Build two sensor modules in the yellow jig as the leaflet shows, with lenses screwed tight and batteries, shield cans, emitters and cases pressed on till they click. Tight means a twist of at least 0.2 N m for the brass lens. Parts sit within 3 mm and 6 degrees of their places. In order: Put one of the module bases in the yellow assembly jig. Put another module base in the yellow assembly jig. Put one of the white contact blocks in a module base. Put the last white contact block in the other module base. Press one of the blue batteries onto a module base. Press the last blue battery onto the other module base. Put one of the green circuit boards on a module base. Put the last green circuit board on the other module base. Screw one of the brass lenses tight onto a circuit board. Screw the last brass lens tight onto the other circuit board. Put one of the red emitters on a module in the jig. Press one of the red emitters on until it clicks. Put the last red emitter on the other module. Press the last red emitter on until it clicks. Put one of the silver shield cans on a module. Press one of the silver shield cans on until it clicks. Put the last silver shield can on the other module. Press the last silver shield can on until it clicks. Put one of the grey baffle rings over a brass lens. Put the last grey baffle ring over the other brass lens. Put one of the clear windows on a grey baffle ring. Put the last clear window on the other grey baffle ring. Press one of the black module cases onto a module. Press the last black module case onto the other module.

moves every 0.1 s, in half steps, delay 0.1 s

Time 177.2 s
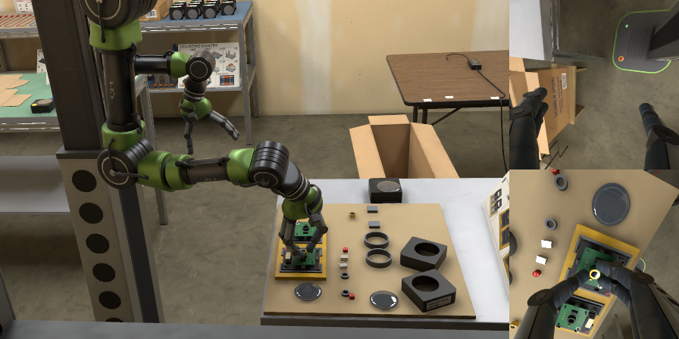C527 R516694532499600499411499455010t500484645i512511646m488512646e421646556 L458683660534594496406534511126t500575645i512426647m488426647e372611670

R501498502502354499500t500503501
R500498503501368502500t500503500
R498498501503406500500t500501499i500499499m500498499
R500498500501462502500t500504498i500496498m500497498
R500498500501532502500t500506497i500493497m500495497
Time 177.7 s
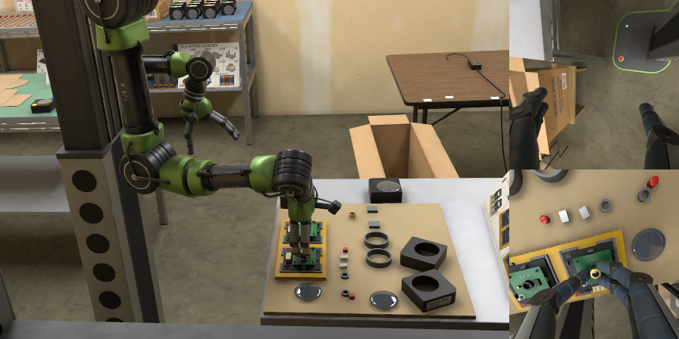C527 R516693532501600499480500402008t500486645i512512647m488511647e434646551 L458683660533594496406534511126t500575645i512426647m488426647e372611670

R500498500501588502500t500504498i500495498m500497499
R500498500500622500500
R500498500500638500500t500504499
R500498500502644499500t500505499m500496499
R502500499500646497500t500506498i500495498m500495498
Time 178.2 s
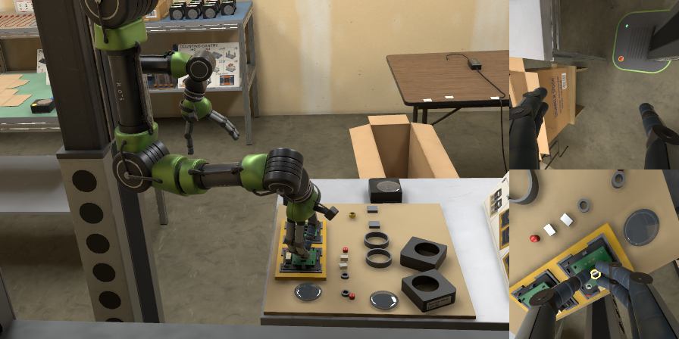C527 R516693532499600500430499429006t500487644i512510646m488510646e425646555 L458683660533594496406534511126t500575645i512426647m488426647e372611670

R502500499500646497500i500494498
R504498499499618496500t500504499i500496499m500497499
R503498500499540496500t500501500i500499500m500499500
R501498502499456496500t500499500i500501500m500502500
R500498503499396498500t500497500i500503500m500503500
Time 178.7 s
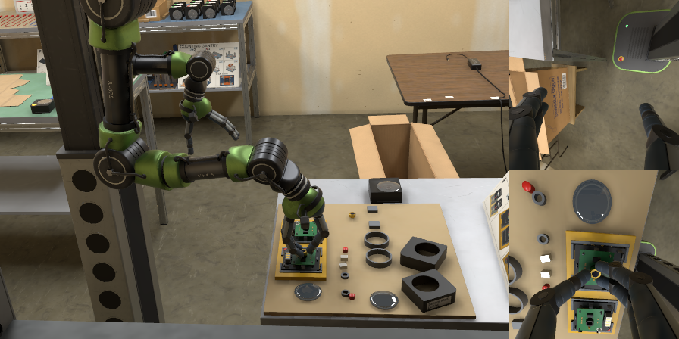C527 R516694532499600500400499495006t500487645i512510646m488510646e417645557 L458683660533594496406534511126t500575645i512426647m488426647e372611670

R501498502499368498500m500503500
R501498502500358497500
R501498502502356499500t500504500i500497500m500498500
R501498502502354499500i500497500
R498498501503366500500
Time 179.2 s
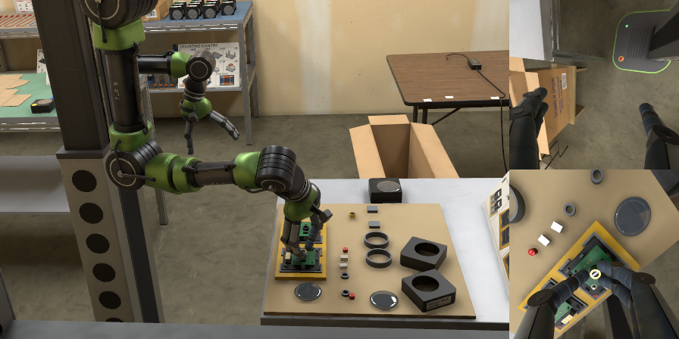C527 R516694532500600499434499425011t500485645i512513647m488512647e426646555 L458683660533594496406534511126t500575645i512426647m488426647e372611670

R500498500503406500500t500500499
R500498500501460502500t500503498i500496498m500497499
R501498502501532502500t500506497i500493497m500495498
R500498500501588502500
R500500500501624502500t500507498m500495498
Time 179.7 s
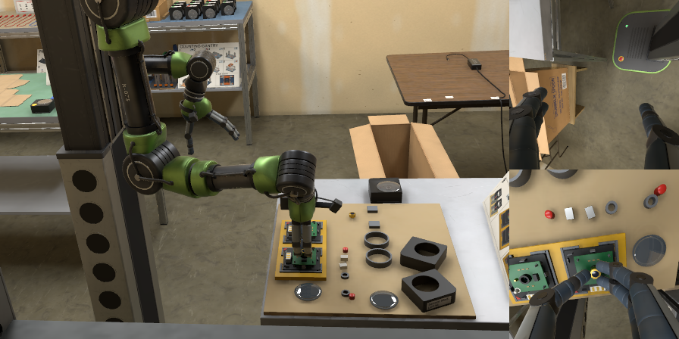C527 R516693532500600500476500403006t500487644i512510646m488510646e433646552 L459683660533594496406534511126t500575645i512426647m488426647e372611670

R500498500500638500500t500504499i500496499m500497499
R500498500500642500500
R502498499500644497500t500505498i500495498m500496498
R502500499500644497500t500506498m500495498
R502498499499632496500
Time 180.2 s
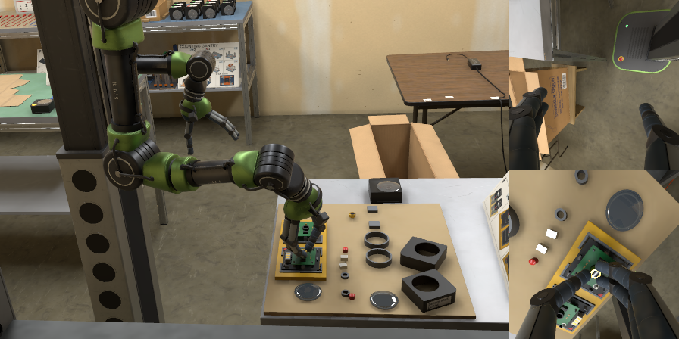C527 R516693532498600500408499461005t500488645i512510646m488509646e420646557 L458683660533594496406534511126t500575645i512426647m488426647e372611670

R503498500499592496500i500495498
R503498500
R503498500497520497500t500504498i500496498m500497499
Ri500497499
Rt500504499m500498499
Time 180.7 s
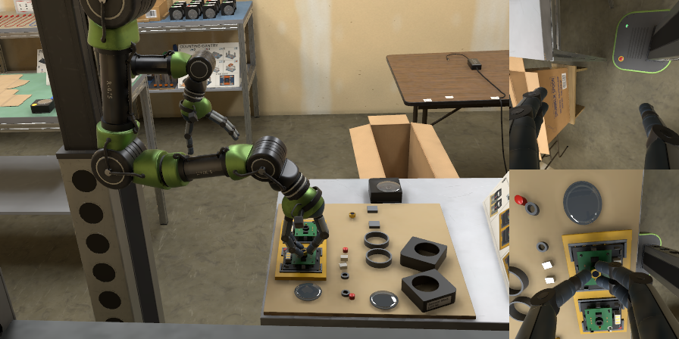C527 R516693532500600500401500510005t500488645i512510646m488509646e416645557 L458683660534594496406534511126t500575645i512426647m488426647e372611670

hold
hold
R498500501500456500500t500502499i500497499m500498499
R498500501501414502500t500500499i500499500m500499500
R498500501500378500500t500499500i500501500m500501500
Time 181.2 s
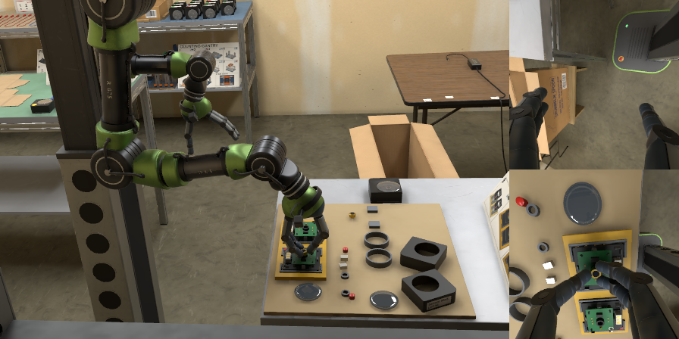C527 R516693532500600500400500501006t500487645i512511646m488510646e417645557 L458683660533594496406534511126t500575645i512426647m488426647e372611670

R501498502500362500500t500498500i500502500m500503500
R501498502500356497500t500498500i500502500
R503498500502354499500t500500501i500498499m500500501
R501498502502354499500t500504499i500495499m500496500
R500498500503362500500t500507498i500493498m500494499
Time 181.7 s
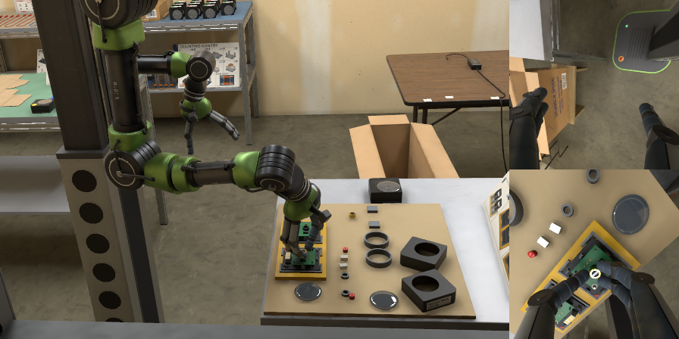C527 R516694532500600499439499421010t500485645i512512646m488512646e429646554 L458683660534594496406534511126t500575645i512426647m488426647e372611670

R498498501503398500500t500501500i500501500m500499500
R500498500501448502500t500502499i500499499m500499499
R500500500501518502500t500505498i500496498m500496498
R500500500501578502500t500506498i500494498
R500500500500618500500t500504499i500495499m500497499
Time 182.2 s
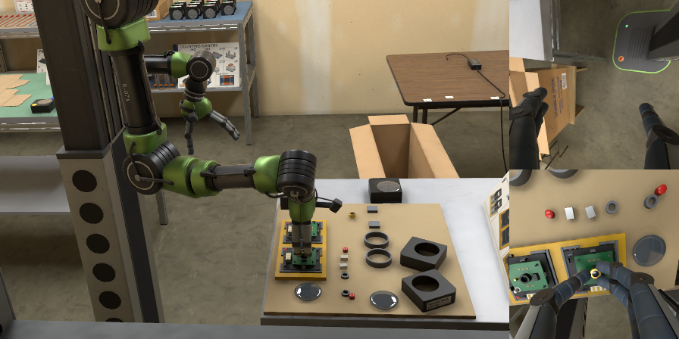C527 R516693532500600500478500402006t500487645i512511646m488509646e433646551 L459683660533594496406534511126t500575645i512426647m488426647e372611670

R500498500500636500500i500497499
R500498500502642499500i500496499
R502498499500644497500t500506498i500496498m500496498
R502500499500646497500t500506497i500495498m500495498
R502498499499630496500t500505498i500496499m500496499
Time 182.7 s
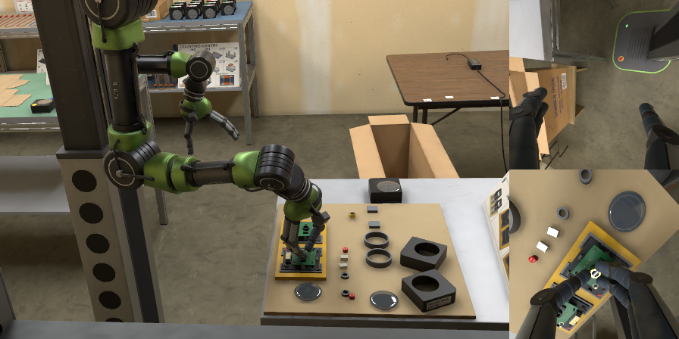C527 R516693532499600500414499449005t500487645i512510646m488509646e423646556 L458683660533594496406534511126t500575645i512426647m488426647e372611670

R503498500499558496500t500501500i500499500m500499500
R501498502499472496500t500499500i500501500m500501500
R501500502499406498500t500497500i500502500m500503500
R501500502499372498500t500497500i500503500m500503500
R501498502499360498500m500503500
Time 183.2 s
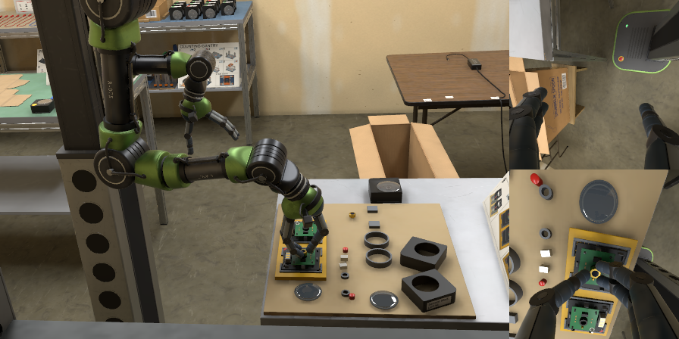C527 R516694532499600500405499468009t500485645i512512646m488511646e421646557 L458683660534594496406534511126t500575645i512426647m488426647e372611670

R501498502502354499500t500503500i500498500m500499500
R501498502502354499500
R498498501503360500500
R498496501503398500500t500500499i500499500
R498498501501448502500t500503499i500497499m500498499
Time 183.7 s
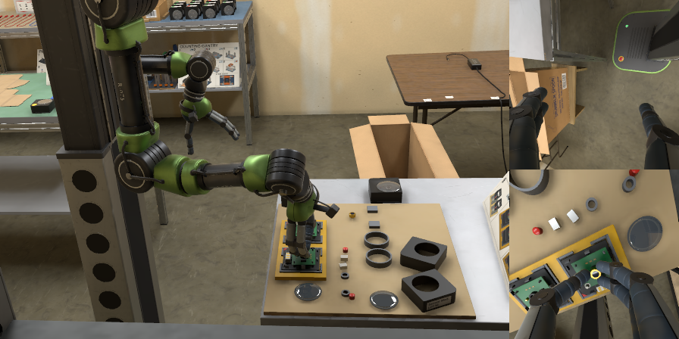C527 R516694532501600499464499407008t500486645i512512647m488511646e431646552 L458683660533594496406534511126t500575645i512426647m488426647e372611670

R500498500501518502500t500506497i500494497m500495498
R500500500501578502500
R500500500501618502500t500506498i500494498
R500498500500636500500m500495498
R502498499500642500500
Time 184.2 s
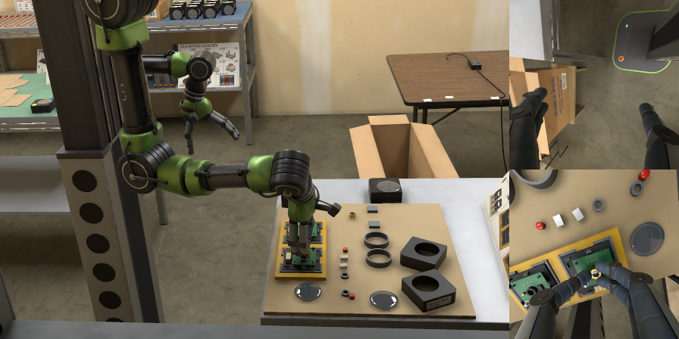C527 R516694532499600500448500415005t500488644i512510646m488510646e428646554 L458683660533594496406534511126t500575645i512426647m488426647e372611670

R502498499500644497500
R502498499500646497500
R502498499499632496500t500504498i500496498m500497499
R503498500499558496500t500501500i500499500m500499500
R501498502499474496500t500499500i500501500m500501500
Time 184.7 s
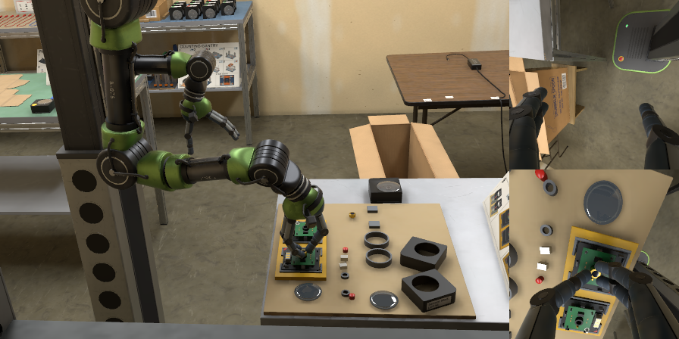C527 R516694532498600500401498485005t500488644i512510646m488509646e419645557 L458683660533594496406534511126t500575645i512426647m488426647e372611670

R501498502499406498500t500498500i500502500m500502500
R501500502499372498500t500498500i500502500m500502500
R501500502500358497500m500502500
R501498502502354499500t500498501i500498500m500499501
R501498502502354499500t500501500i500498499m500499500
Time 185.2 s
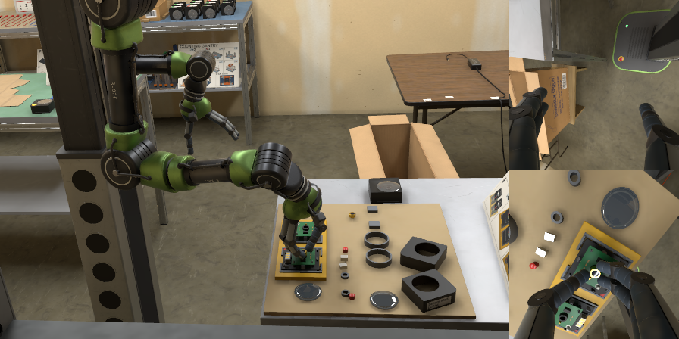C527 R516694532499600499418499442010t500485645i512512646m488512646e423646556 L458683660534594496406534511126t500575645i512426647m488426647e372611670

R500496503503362500500t500505499i500495499m500496499
R498498501503398500500t500504500i500499500m500499500
R498498501501448502500t500499500i500501500
R500498500501518502500t500501499i500498499m500498499
R500498500501578502500t500504498i500494498m500495498
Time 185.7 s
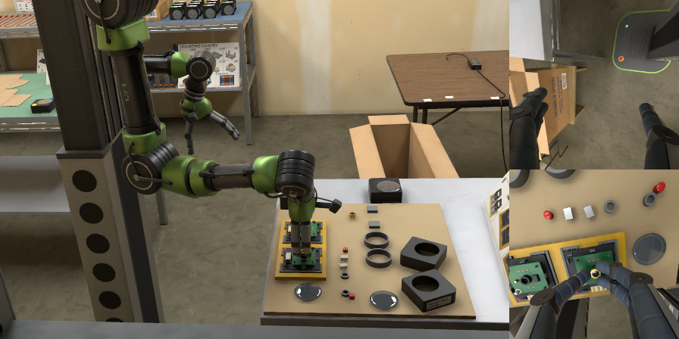C527 R516693532501600500485500401007t500486645i512511647m488511646e435646551 L458683660533594496406534511126t500575645i512426647m488426647e372611670

R500500500501618502500i500496499m500497499
R500500500500636500500m500497499
R500498500502642499500t500505498m500496499
R502498499500644497500i500497498m500495498
R502498499500646497500t500505498i500496498
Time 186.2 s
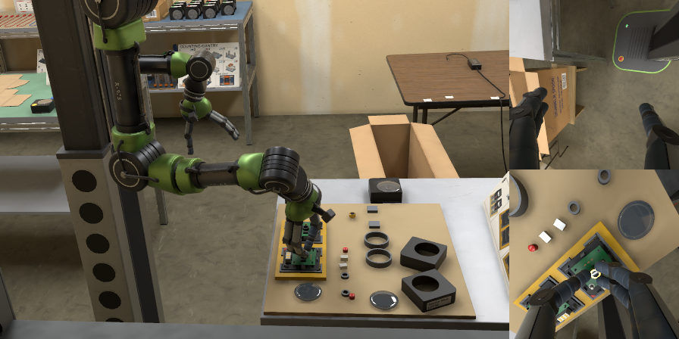C527 R516694532499600500426499433005t500487644i512510646m488510646e425646555 L458683660533594496406534511126t500575645i512426647m488426647e372611670

R502498499499638496500t500506498m500494498
R503498500499602496500m500495498
R503498500
Ri500496499
R502500499499508498500
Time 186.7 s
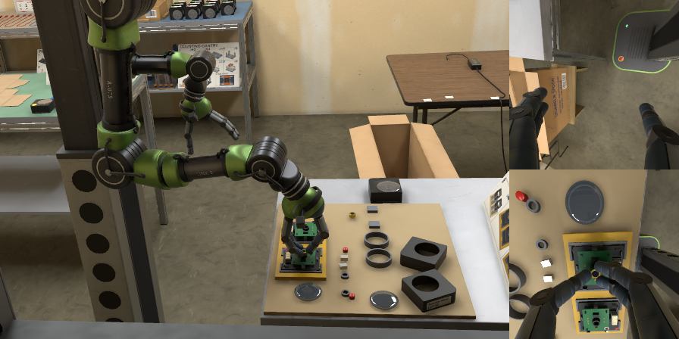C527 R516693532500600501400500508004t500488644i512509645m488509646e416645557 L458683660533594496406534511126t500575645i512426647m488426647e372611670

hold
hold
hold
R498500501498456501500t500504498
R498500501498414501500t500502499i500498499m500498499
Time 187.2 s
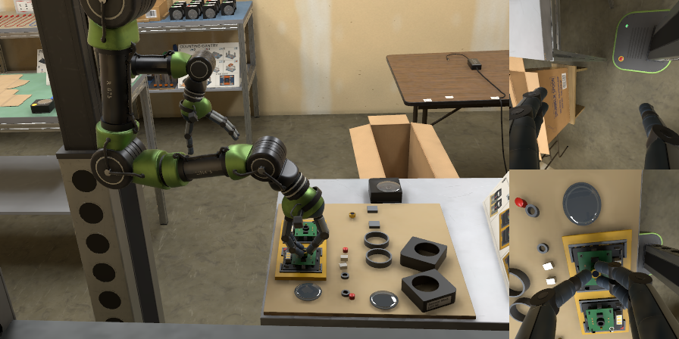C527 R516693531501600500401501511004t500488644i512509646m488509646e416645557 L458683660533594496406534511126t500575645i512426647m488426647e372611670

R500500503500376500500t500499500i500501500m500501500
R501498502502362499500t500499500i500502500m500502500
R501498502502356499500t500498500i500502500m500503500
R501498502500354497500t500499501i500500501m500501501
R501498502502354499500t500502500i500496499m500497500
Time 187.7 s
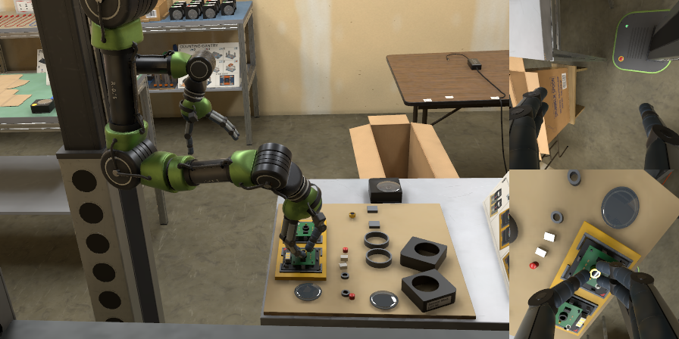C527 R516694532499600499424499435009t500485644i512512646m488511646e426646555 L458683660534594496406534511126t500575645i512426647m488426647e372611670

R500498503502362499500t500506498i500494498m500494498
R501498502503398500500t500507497i500493497
R500498500501448502500m500495498
R500498500501518502500
R500498500501578502500
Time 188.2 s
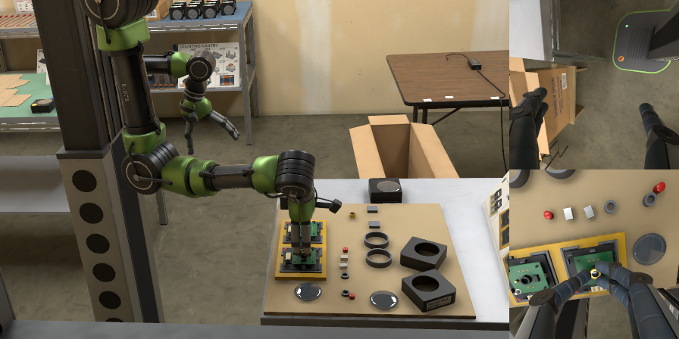C527 R516693532501600500485500401005t500487644i512510646m488509645e435646551 L459683660533594496406534511126t500575645i512426647m488426647e372611670

R500500500500618500500
R500500500500636500500
R500498500500642500500
R502498499500644497500
R502498499500646497500
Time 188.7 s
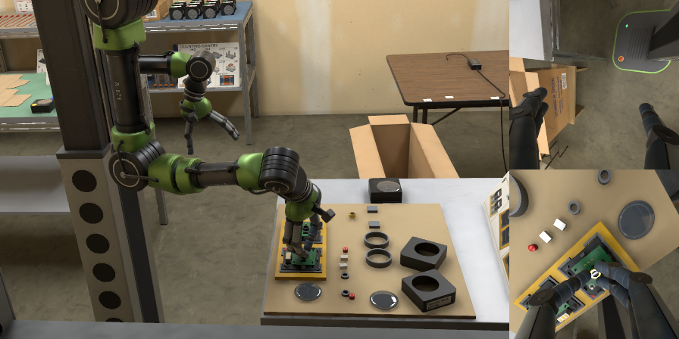C527 R516693532499600500419499441004t500487644i512509646m488509646e423646556 L458683660533594496406534511126t500575645i512426647m488426647e372611670

R502498499499630496500t500504499i500496499m500496499
R503498500499558496500t500501500i500499500m500499500
R501498502499472496500t500499500i500501500m500501500
R501498502499406498500t500498500i500502500m500502500
R501500502499372498500
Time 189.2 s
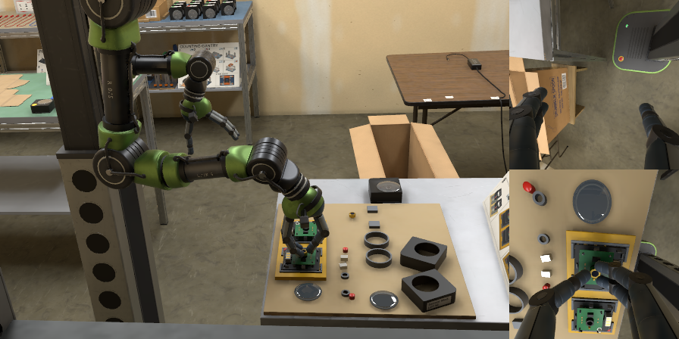C527 R516693532499600500401500490006t500486644i512510646m488509646e418645557 L458683660534594496406534511126t500575645i512426647m488426647e372611670

R501498502500360497500
R501498502502356499500t500498501i500501500
R501498502502354499500t500501500i500498500m500498500
R500498503503360500500t500504499i500496499m500496499
R498498501503398500500t500507498i500494498m500494498
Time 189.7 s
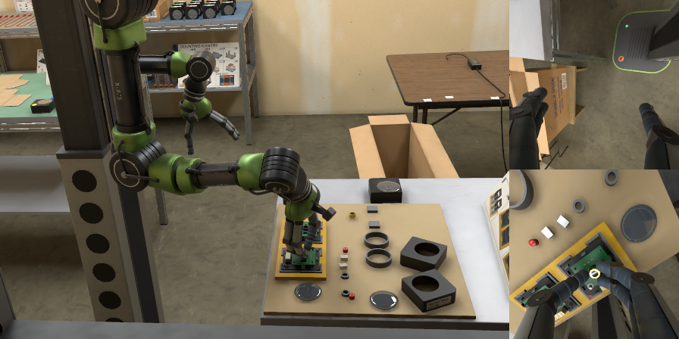C527 R516694532500600499455499411009t500485645i512511646m488510646e432646552 L458683660533594496406534511126t500575645i512426647m488426647e372611670

R498498501501448502500t500506498
R500498500501518502500t500505498i500494498
R500498500501578502500t500502499i500496498m500498499
R500500500501618502500i500496499
R500500500500636500500
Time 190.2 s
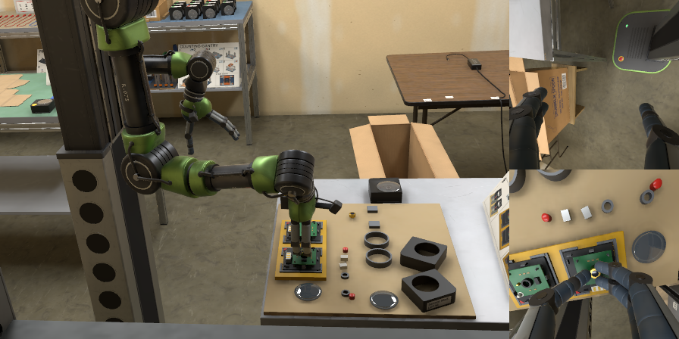C527 R516693532500600500472500404005t500487644i512509646m488508646e433646551 L459683660533594496406534511126t500575645i512426647m488426647e372611670

R502498499500642500500t500503499m500497499
R502498499500644497500t500504499m500496499
R502498499500646497500t500505498i500496498m500495498
R503500500499632496500t500504499i500498499m500496499
R501500502499558496500t500501499i500501500m500499499
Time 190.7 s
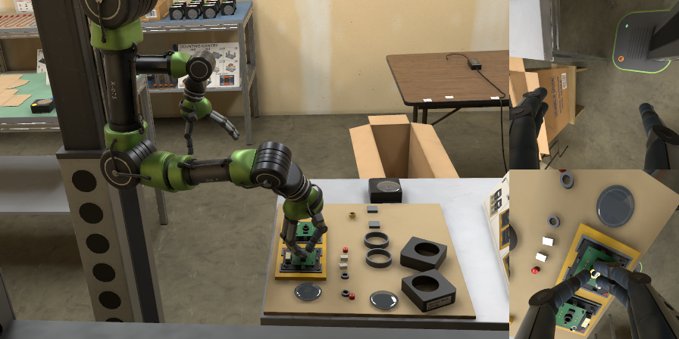C527 R516693531498600500403498476003t500487644i512507645m488509646e419645557 L458683660533594496406534511126t500575645i512426647m488426647e372611670

R501500502499472496500t500499500i500502501m500501500
R500500503499404498500t500497501i500504501m500502500
R500500503499372498500
R503500503500360500500t500498500
R503498503502356499500t500498501i500502501
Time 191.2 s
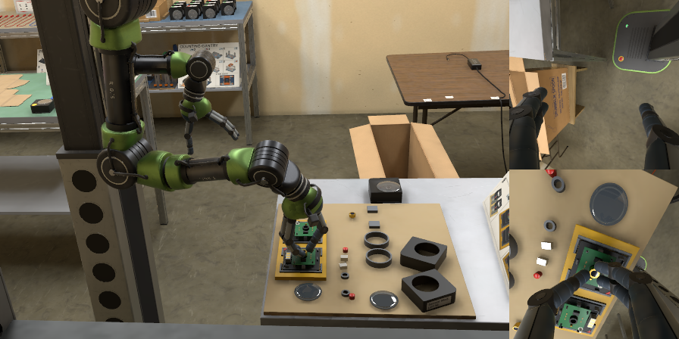C527 R516693532499600499409499459008t500485644i512510646m488511646e421646557 L458683660534594496406534511126t500575645i512426647m488426647e372611670

R501498502502354499500t500501500i500498500m500498500
R500498500502362499500t500505499i500495499m500496499
R500498500503398500500t500508497i500493497m500494498
R500498500503448500500
R500498500501518502500i500494498m500495498
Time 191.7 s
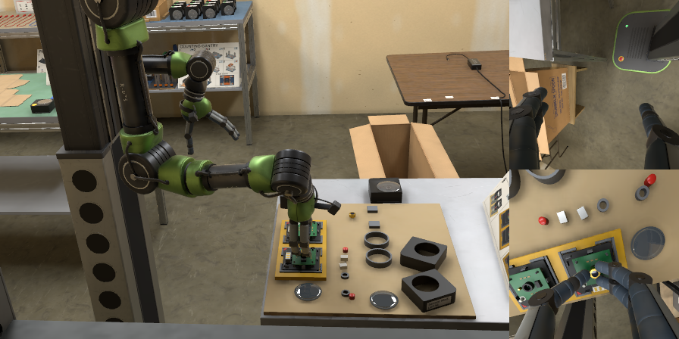C527 R516693532501600500482500402005t500487644i512509646m488509646e435646551 L458683660533594496406534511126t500575645i512426647m488426647e372611670

R500498500501578502500
R500500500501618502500
R500500500500636500500
R500500500500642500500t500505499i500497499
R500500500502644499500t500501501i500500499m500498500
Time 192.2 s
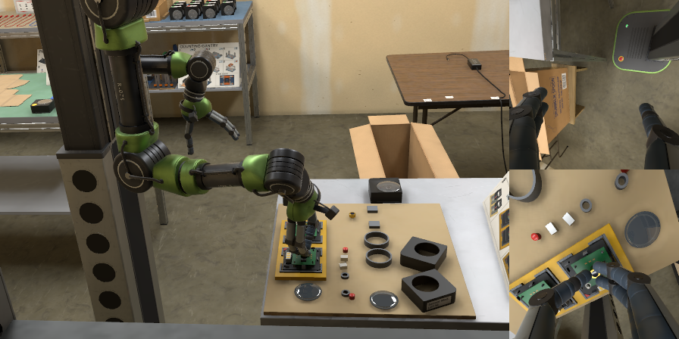C527 R516693532500600500440499420002t500488643i512507645m488509646e428646554 L458683660533594496406534511126t500575645i512426647m488426647e372611670

R500500500500646497500
R501502502500630497500i500501501m500497499
R501502502499558496500t500501499i500501501m500498499
R500502503500472497500t500500499m500500499
R500502503499406498500t500499499i500504501m500501499
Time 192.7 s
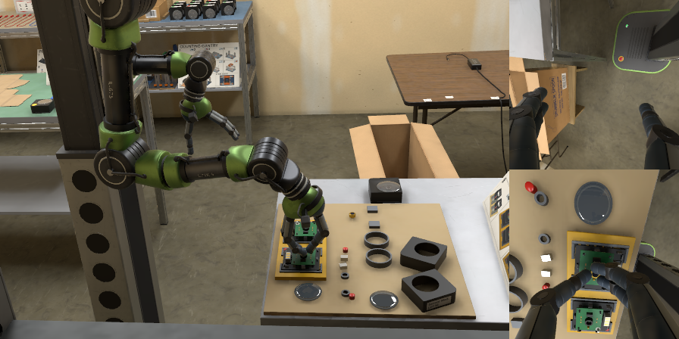C527 R516693531500600500400500494002t500488644i512504644m488511646e418645557 L458683660534594496406534511126t500575645i512426647m488426647e372611670

R500502503499372498500t500498499i500505501m500502499
R501502504499358498500m500502500
R501500504502354499500t500496502i500505503m500499501
R500500503502354499500t500499501i500502501m500499500
R498498501503362500500t500503500i500498500m500497499
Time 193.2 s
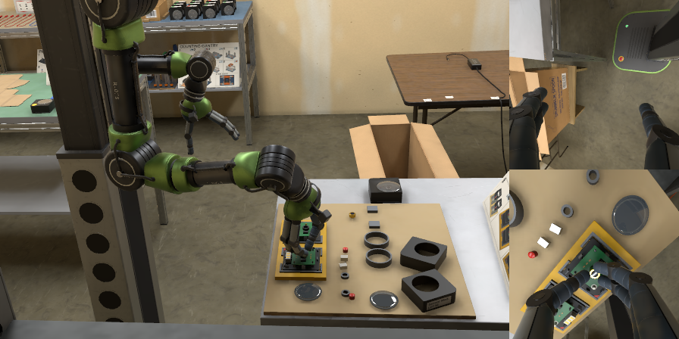C527 R516693532500600499431499427008t500485644i512508645m488512646e426646555 L458683660533594496406534511126t500575645i512426647m488426647e372611670

R498498501503398500500t500505499m500497499
R501498502503448500500t500505499i500495499m500497499
R501498502501518502500t500504499m500497499
R501500502501578502500t500502499i500497499
R500500500501618502500t500502499i500497499m500497499
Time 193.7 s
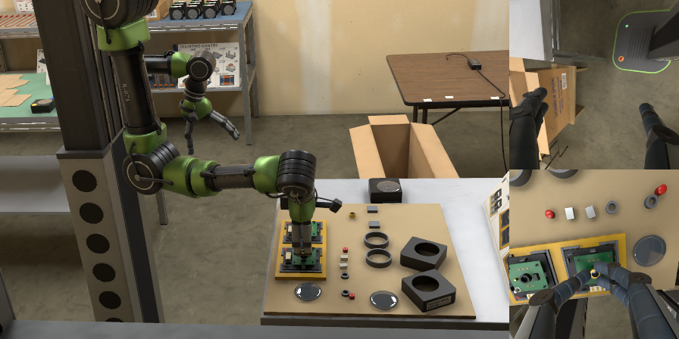C527 R516693532501600500483500401005t500487644i512508646m488510645e435646551 L459683660533594496406534511126t500575645i512426647m488426647e372611670

R500500500500636500500t500503499m500496499
R499500498500644500500t500504499m500495499
R500500500500646497500i500498500m500494498
R500500500500646497500t500504499
R500500500499638496500t500505498m500492497
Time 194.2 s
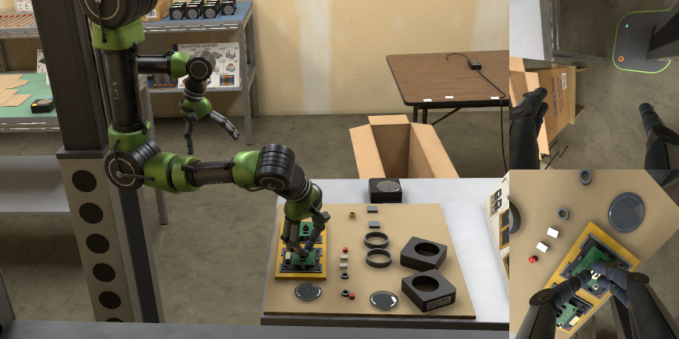C527 R516693532499600500414499449002t500488644i512504644m488510646e423646556 L458683660533594496406534511126t500575645i512426647m488426647e372611670

R503500500499602496500i500502501
Rt500502500i500506503m500494498
Ri500503501m500497499
Rm500496499
hold
